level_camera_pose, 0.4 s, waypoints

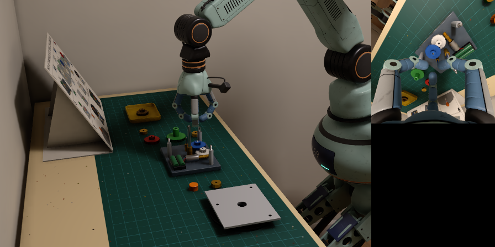R 10 526 1221, 0 100 0, -88 0 -48, 21, tips 0 -19 132, 16 9 132, -16 9 132. Base. Camera 621, -1 40 92, 100 3 0
R503631555500600500412500452021t500500500i500500500m500500500 B500500500

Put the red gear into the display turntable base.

R493618562501600500419501442022i499499499m500499499
